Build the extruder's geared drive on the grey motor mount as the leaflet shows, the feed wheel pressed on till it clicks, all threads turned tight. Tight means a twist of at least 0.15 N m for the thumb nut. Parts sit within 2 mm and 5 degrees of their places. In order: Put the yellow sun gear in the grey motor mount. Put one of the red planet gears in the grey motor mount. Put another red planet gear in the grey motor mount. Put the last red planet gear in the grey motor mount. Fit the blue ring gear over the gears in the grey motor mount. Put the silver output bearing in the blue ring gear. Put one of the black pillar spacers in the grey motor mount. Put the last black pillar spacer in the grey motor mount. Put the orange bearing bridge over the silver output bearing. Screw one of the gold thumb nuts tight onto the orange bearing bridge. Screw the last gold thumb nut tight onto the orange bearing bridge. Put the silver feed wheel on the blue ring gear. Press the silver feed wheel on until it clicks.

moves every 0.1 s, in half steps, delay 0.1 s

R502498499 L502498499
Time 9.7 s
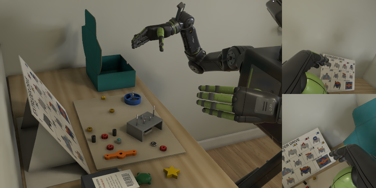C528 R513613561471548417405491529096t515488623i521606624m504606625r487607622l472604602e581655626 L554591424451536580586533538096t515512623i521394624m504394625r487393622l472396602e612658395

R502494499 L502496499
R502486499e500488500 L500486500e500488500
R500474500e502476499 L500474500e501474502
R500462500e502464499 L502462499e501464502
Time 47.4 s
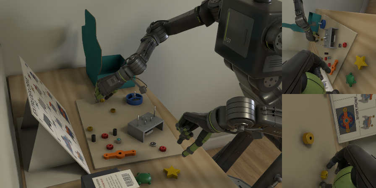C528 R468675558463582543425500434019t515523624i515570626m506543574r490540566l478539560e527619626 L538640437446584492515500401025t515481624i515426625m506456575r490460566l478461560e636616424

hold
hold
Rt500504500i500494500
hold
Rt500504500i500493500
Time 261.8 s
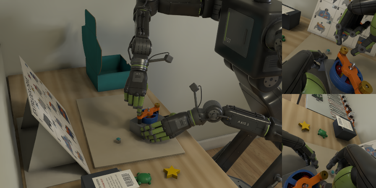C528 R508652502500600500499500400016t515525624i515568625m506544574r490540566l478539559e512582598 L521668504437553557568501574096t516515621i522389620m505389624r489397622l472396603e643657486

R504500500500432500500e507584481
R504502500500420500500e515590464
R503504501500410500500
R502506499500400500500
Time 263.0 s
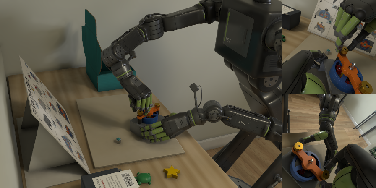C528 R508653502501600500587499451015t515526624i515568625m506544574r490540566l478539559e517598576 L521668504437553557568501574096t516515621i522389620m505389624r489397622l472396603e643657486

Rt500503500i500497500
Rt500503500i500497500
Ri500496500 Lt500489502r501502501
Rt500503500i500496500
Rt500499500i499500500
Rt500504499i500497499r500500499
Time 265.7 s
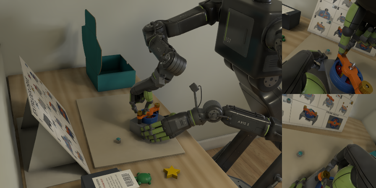C528 R508653502500600499408500540006t514532624i516561625m507545563r490542556l478542551e521604570 L521668504437553557568501574096t517515621i522389620m505389625r488397622l472396603e643657486

R505498497502608499500e536454415
R503498498502578499500e529464441
R503496498500534500500t504509497r500501500
R504498500499508498500 Lt497488502r501502500
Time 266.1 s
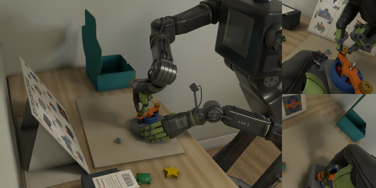C528 R508653502499600500451499587006t514533624i516562625m507545563r490542556l478542551e527594554 L521668504437553557568501574096t517515621i522389620m505389625r488397622l472396603e643657486

hold
Rt503508498i501490497
Rt501504499i500496499
Rt499500500i500501500 Lt496488502r501501500
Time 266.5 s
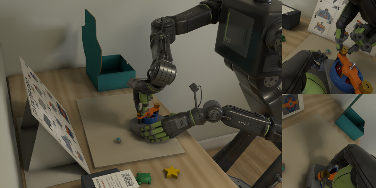C528 R508653502499600500452499588006t516533624i515562625m507545563r490543556l478542551e527594553 L521668504437553557568501574096t517515621i522389620m505389625r489397622l472396603e643657486

Rt499497500i500503500
Rt500495500i500504500
hold
hold
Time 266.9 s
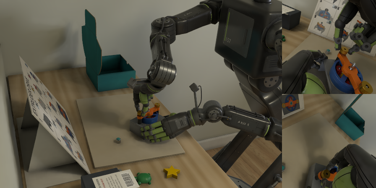C528 R508653501499600500452500588012t515529624i515566626m507545563r490543556l478542551e527594553 L521668504437553557568501574096t516515621i522389620m505389625r489397622l472396603e643657486

Rt500498500i500502500m500499504r500498503l501498502
Rm500500506r500499503l500499503
R501496502500468500500t500498501m500500506r500498506l501498505
R499492503500424500500m500501504r500500504l500499504e465472546
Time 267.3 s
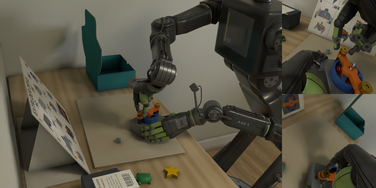C528 R509653501500600500444500583015t515526624i515569626m507545568r490541560l478541554e526594555 L521668504437553557568501574096t516515621i522389620m505389625r489397622l472396603e643657486

R499490506500398500500m500500502r500499503e456474568
R499492506500392500500m500500502r500500502l500500502e458486579
R499494503500392500500m500500502r500500502e462486583
R501496502500392500500r500500502l500500502
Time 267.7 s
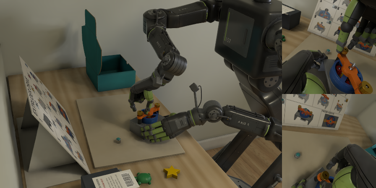C528 R508652502500600500402500518016t515526625i515569626m507545571r490541563l478540558e517589571 L521668504437553557568501574096t516515621i522389620m505389625r489397622l472396603e643657486

R500498500499392498500m499500502r500500502e471474589
R498500501499392498500
R498498501500390500500r500499501l501499501e484474591
R501498502500392500500m500499501r500499501 Le501500502
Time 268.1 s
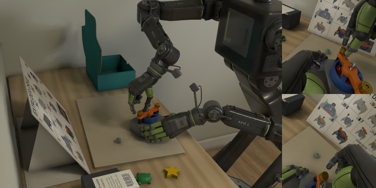C528 R508652502500600501420501440016t515526625i515569626m506544573r490541565l478539559e512584590 L521668504437553557568501574096t516515621i522389620m505389625r489397622l472396603e643656486

R500496500499406498500
R500500500499424498500m500499501e498480530
R499496498497434499500
R499498498499438498500
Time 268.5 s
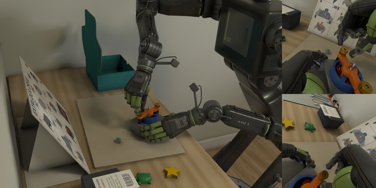C528 R508652502500600501464501407016t515526625i515569626m506543574r490540566l479539560e512580597 L521668504437553557568501574096t516515621i522389620m505389625r489397622l472396603e643657486

R499498498500442500500
R501496497498442501500
R502498499500442500500e502560499
R501500502500436500500e506584491
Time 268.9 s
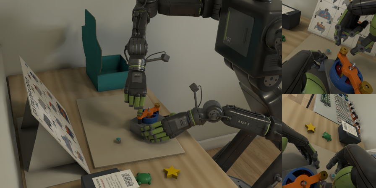C528 R507652502500600500512500401016t515526625i515569626m506543574r490540566l479539560e512584598 L521668504437553557567501574096t516515621i522389620m505389625r489397622l472396603e643657486

R503502501499424498500e513594468 Lt498489502m500512501r500501501
R503502501499414498500e518572442
R504508500500404500500
R503504498498400501500 Lr501502501
